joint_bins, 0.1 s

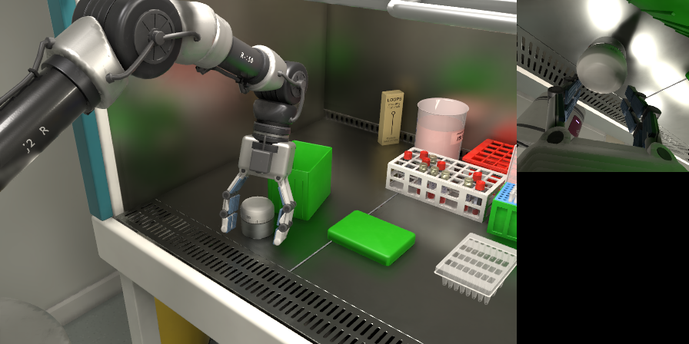R joints -49 56 66 -3 79 -21, 379 385 41, -20 -30 -93, 94 -33 -9, 82. Torso joints 21. Camera 374 -407 562, 1 89 -46, 100 -3 -3

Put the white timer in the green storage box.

125 128 129 124 121 123 174 128
